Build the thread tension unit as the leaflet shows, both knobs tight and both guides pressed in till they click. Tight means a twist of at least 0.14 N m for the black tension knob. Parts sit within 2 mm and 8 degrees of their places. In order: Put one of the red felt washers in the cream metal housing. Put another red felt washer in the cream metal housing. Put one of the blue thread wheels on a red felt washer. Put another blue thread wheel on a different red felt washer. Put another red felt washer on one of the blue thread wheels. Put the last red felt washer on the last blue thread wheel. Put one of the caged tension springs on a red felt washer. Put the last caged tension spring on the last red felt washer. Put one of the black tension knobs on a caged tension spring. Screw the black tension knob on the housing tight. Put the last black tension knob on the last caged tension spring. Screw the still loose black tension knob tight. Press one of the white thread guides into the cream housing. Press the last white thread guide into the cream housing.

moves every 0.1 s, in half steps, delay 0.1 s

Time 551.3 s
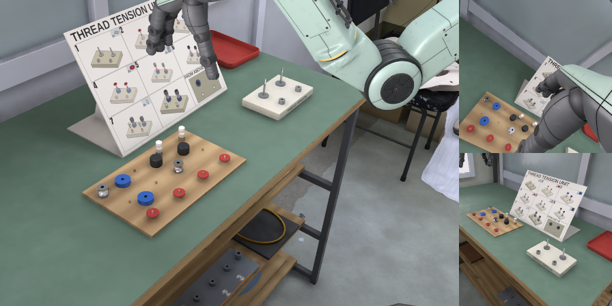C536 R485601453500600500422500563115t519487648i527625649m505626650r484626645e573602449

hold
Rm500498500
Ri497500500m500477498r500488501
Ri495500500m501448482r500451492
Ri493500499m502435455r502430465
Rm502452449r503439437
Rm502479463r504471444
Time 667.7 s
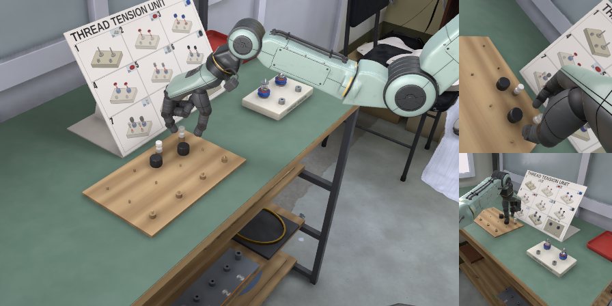C536 R483667496500600501402500517021t519528649i520584650m508552589r487549579e597621475

R496536479
R498528489500500502500
hold
R502502500
hold
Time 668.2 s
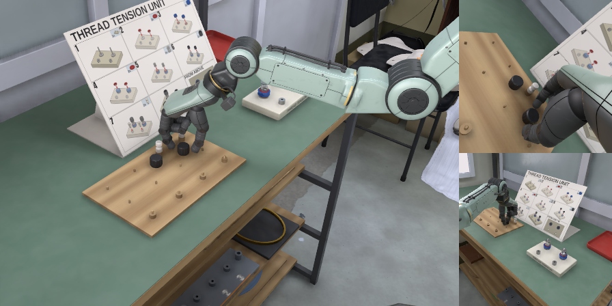C536 R482674492500600500402500517021t519528649i520584650m508552589r487549579e597621473

hold
R498500498t500505500i500496500
Rt500506500i500495500
R500498498t500506500i500495500
Rt500505500i500495500
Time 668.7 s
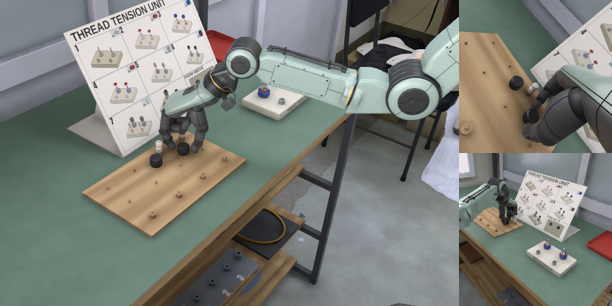C536 R482674492500600500402500517017t520531649i520582650m508552589r487549579e597621473

Rt500505500i500495500
Rt500505500i500497500
Rt500503499i500496499
Rt500507498i501492498m500500497r500500497
Rm501500496
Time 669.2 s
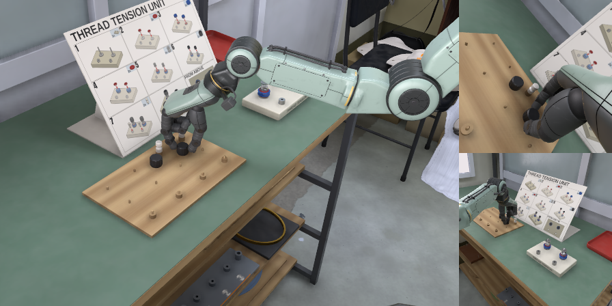C536 R482674491500600500402500517011t520535649i520579650m508552589r487549579e597621473

Rt501509498i502490498r500500496
Rm500500496r500500497
R500498500i501491498m500500496r500500497
R500484500m500500496r500500497
R503468505m500500496r500501497
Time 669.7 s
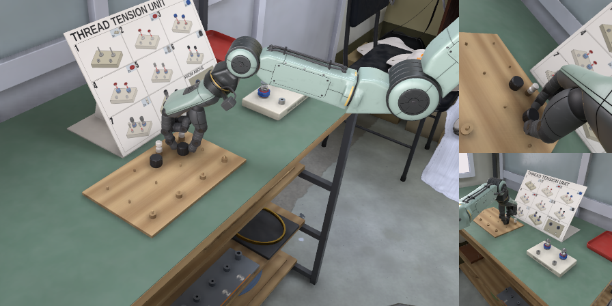C536 R483674492500600500402500517010t520535649i521577650m508552583r487549574e597621473

R516458521500496500500
R533454541498492500500m500500496r500501497
R550460562498488500500
R563470578500486498500m500501497r500501497
R568480585500482498500
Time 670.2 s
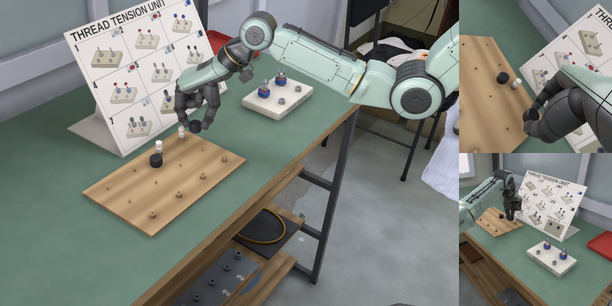C536 R491663502499600500401499511010t520535649i520577650m508552577r487550570e601623477

R568484585498480500500
R568484585498480498500m500501499r500501499
R568484585500478498500
R568482587500478498500
R568484587500478498500
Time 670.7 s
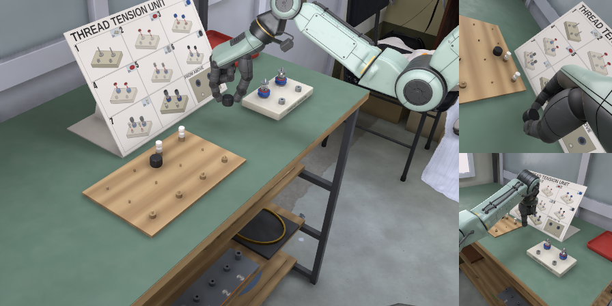C536 R510658525499600500400499491011t520535649i520577650m508554576r487552568e609624487

R568484585500480500500
R566484585500482500500
R563486580500486498500
R557492569498488498500
R543500553498492498500
